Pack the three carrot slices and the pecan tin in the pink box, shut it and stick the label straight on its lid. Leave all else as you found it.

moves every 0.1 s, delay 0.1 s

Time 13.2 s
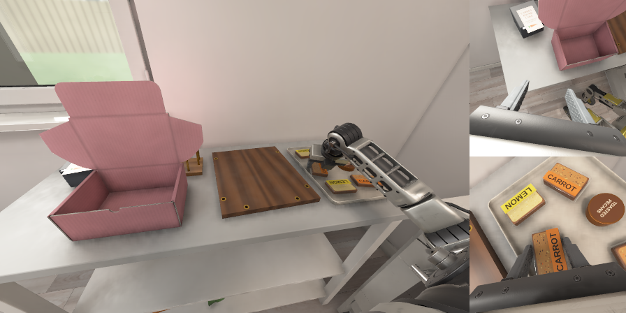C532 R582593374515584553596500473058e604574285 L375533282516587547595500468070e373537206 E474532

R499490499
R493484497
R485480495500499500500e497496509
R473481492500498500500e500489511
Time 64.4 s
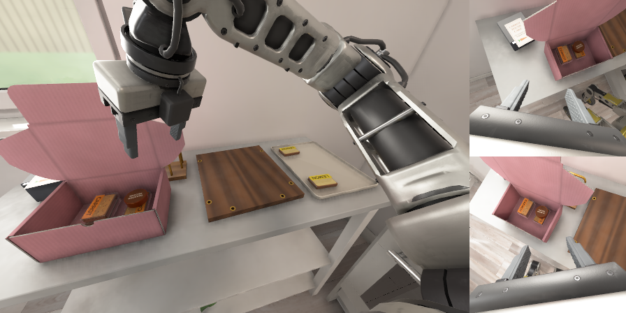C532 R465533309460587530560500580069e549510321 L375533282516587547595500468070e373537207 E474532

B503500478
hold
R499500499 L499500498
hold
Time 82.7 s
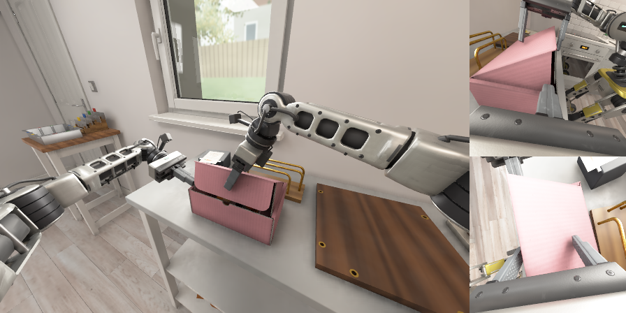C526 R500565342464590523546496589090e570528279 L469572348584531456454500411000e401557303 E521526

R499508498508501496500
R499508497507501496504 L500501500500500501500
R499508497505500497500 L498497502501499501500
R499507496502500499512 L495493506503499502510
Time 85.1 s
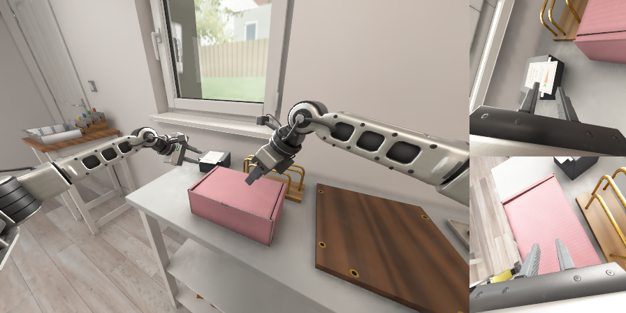C526 R519564343459583539571503570000e588531272 L463573393560558555482577439032e396550300 E521526

R532493509508514503500e525498484
R521496506505509501500e515498489
R510498503502504500500
R503499501501501500500
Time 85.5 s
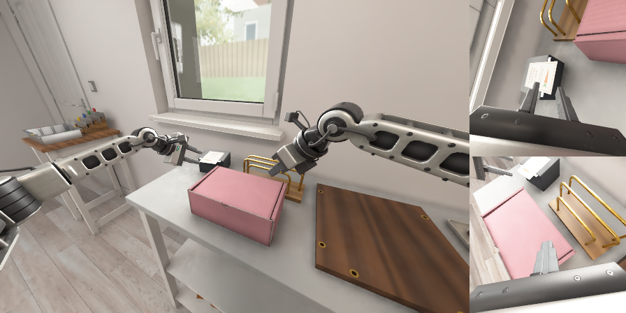C526 R527562346462579548579500561000e596530267 L463573393560558555482577439032e396550300 E521526

hold
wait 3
L500501500
hold
hold
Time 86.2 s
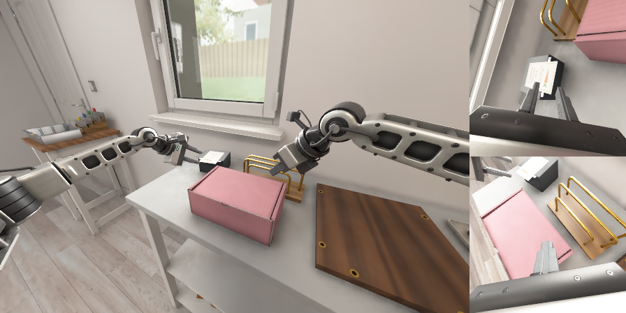C526 R527562346462579549579500561000e596530266 L463573393560558555482577439032e396550300 E521526

hold
L503504503
L507507506
L511511510
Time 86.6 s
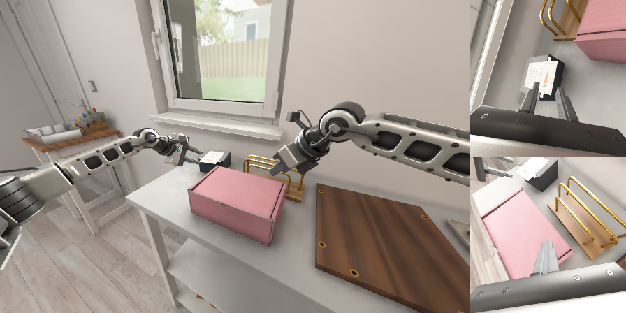C526 R527562346462579549579500561000e596530266 L465575394560558555482577439032e397551301 E521526

L513513512
L512512510500499500500
L508507507
L504499504
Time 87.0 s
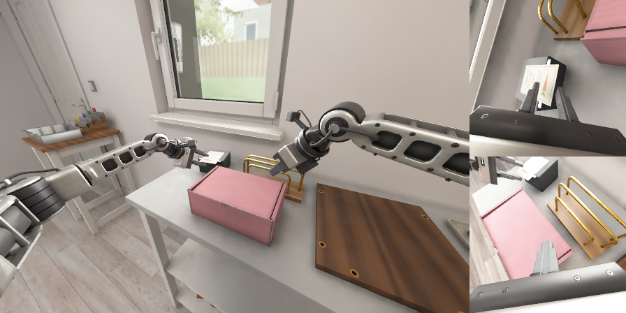C526 R527562346462579549579500561000e596530266 L470580398559558555482577438032e402554305 E521526

L501492502500500500490
L500489500
L500489500
hold
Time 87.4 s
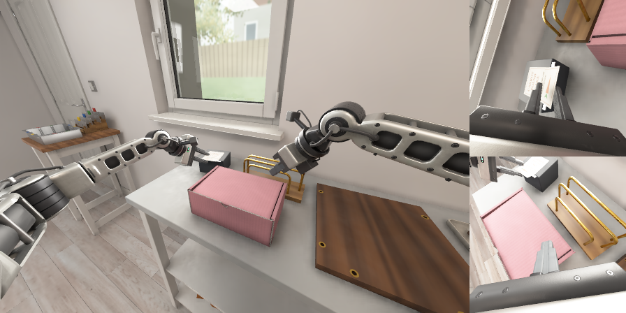C526 R527562346462579549579500561000e596530266 L470576399559558555482577438022e403553306 E521526

L500498500
hold
L500500500500500500478
hold
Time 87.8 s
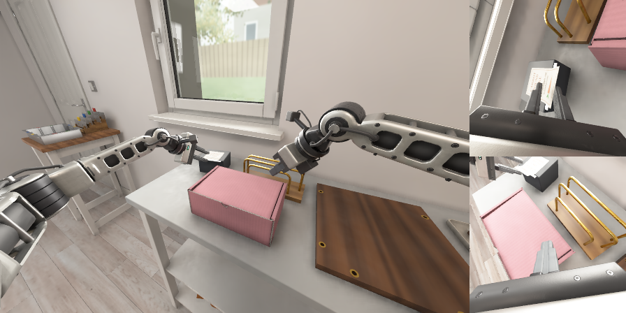C526 R527562346462579549579500561000e596530266 L470575399559558555482577438001e403552306 E521526

hold
hold
hold
hold
L500497501
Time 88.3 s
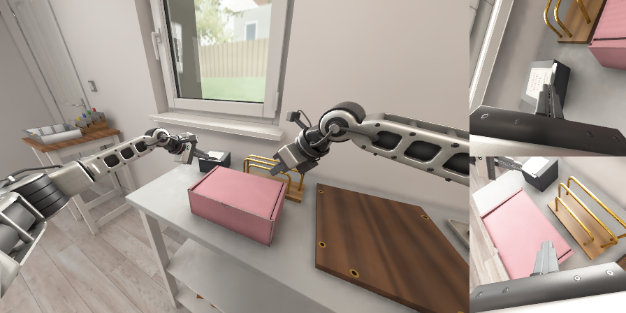C526 R527562346462579549579500561000e596530267 L470575399559558555482577438000e403552306 E521526

L501493502
L501485504
L502479505
L502472505
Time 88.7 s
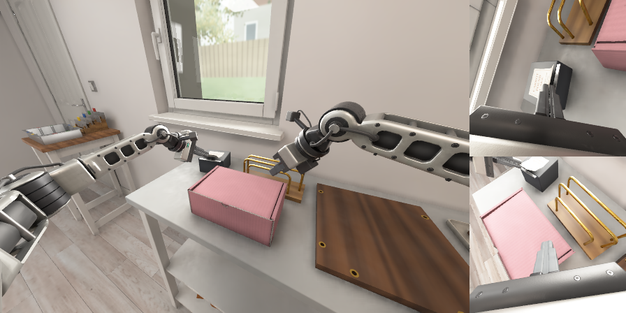C526 R527562346462579549579500561000e596530266 L471569400559558555482577438000e404551307 E521526

L501466503
L504466498
L507469491500501500500
L513478479500503500500
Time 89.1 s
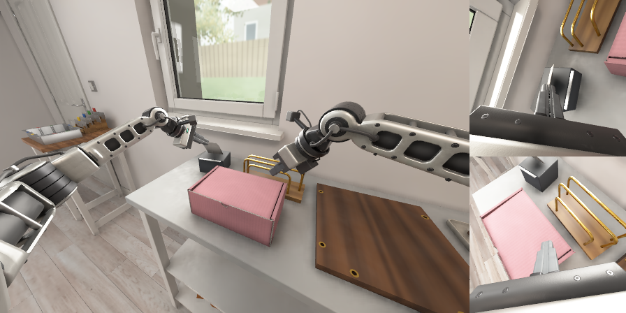C526 R527562346462579549579500561000e596530266 L472555399560558555482577438000e406546309 E521526

L518488467500504500500
L522495459500504500500
L525499454500505500500
L526500452500505500500
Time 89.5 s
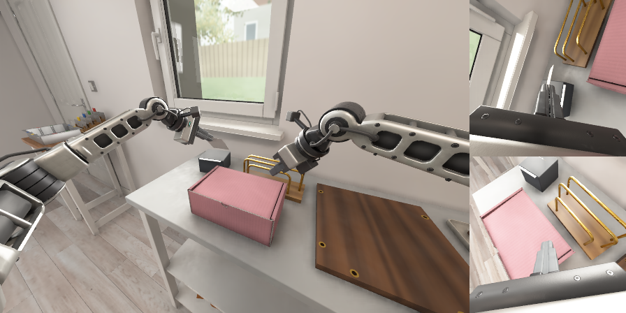C526 R527562346462579549579500561000e596530266 L482552382563558551478577440000e400545305 E521526

L526500452499505500500
L526500453499505500500
L525500454500505500500e495495496
L524500455500505499500
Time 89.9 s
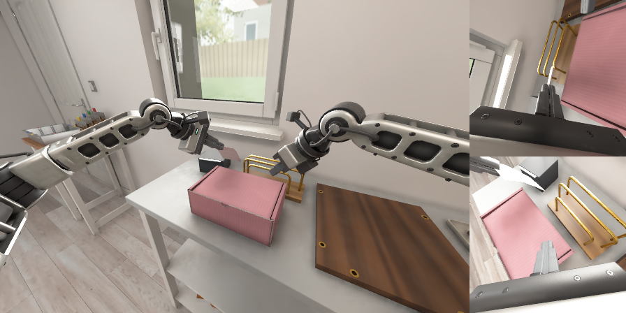C526 R527562346462579549579500561000e596530266 L492551363566559547474577441000e397544302 E521526

R500500500 L522499458500505499500
L517500469499504500500
L511500481
L505500491500501500500
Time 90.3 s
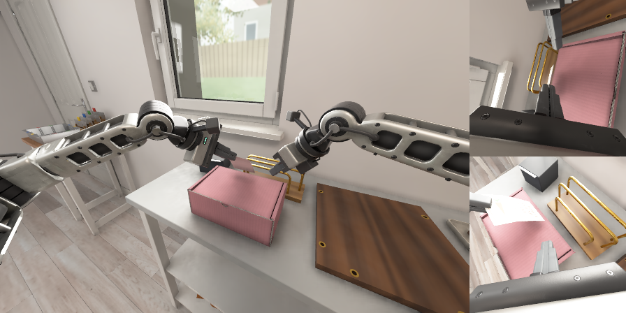C526 R527562346462579549579500561000e596530267 L500551347569558543471576442000e398544303 E521526

L501500497500501500500
L500500500
hold
hold
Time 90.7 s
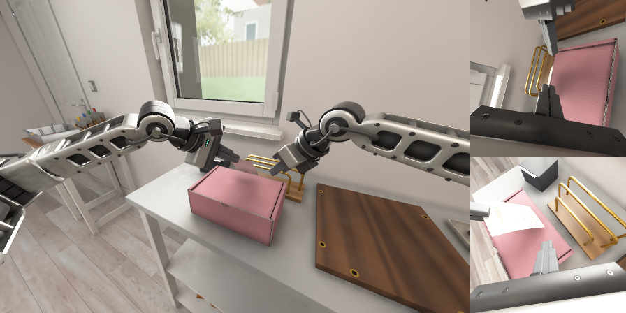C526 R527562346462579549579500561000e596530266 L501551346569558542471576443000e398544303 E521526

L500504500
L499508499
L497513496
R498501501 L495517493
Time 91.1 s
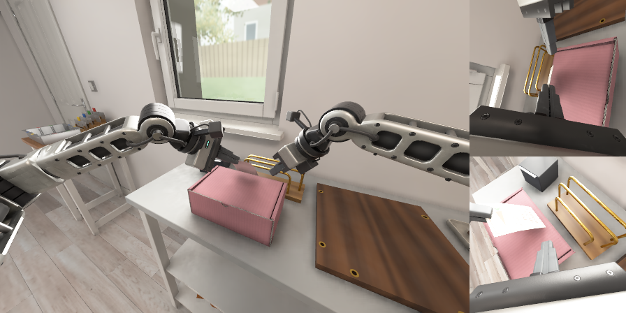C526 R527562346462579549579500561000e596530266 L500554345569558542471576443000e396544302 E521526

R487505506 L494519490
R475510512 L493520488500500501500
R465514517 L493520488
R462517519500501500500 L495520490
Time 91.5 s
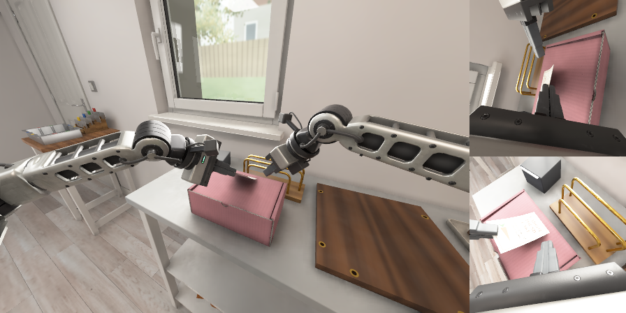C526 R517566350462579548579500561000e587531272 L497563340569559543470576443000e392545297 E521526

R466517516 L497516494
R474516512 L498510497
R486513507 L499505498
R496510502
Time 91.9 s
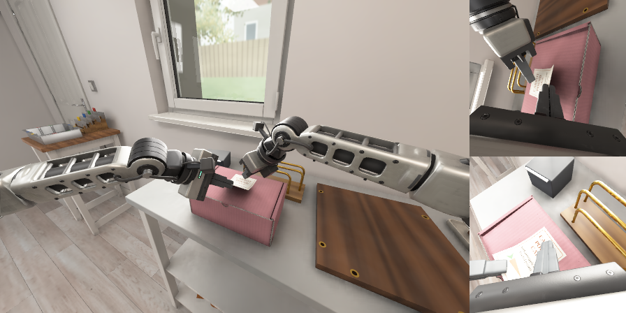C526 R506573356463579549580500561000e576534277 L496568338569559542470576443000e390546294 E521526

R500505500 L501499500
R500505500 L500498501500500500510
L498496500
L495493498500500500507
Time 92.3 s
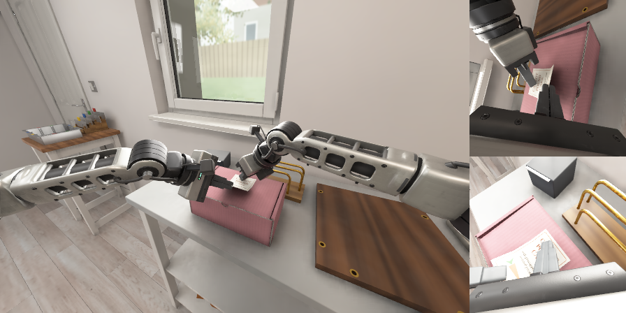C526 R506573356463578549580500561000e576535278 L496568339569559543470576443010e390546295 E521526

L488488493
L482485490
L483486490
L488489493
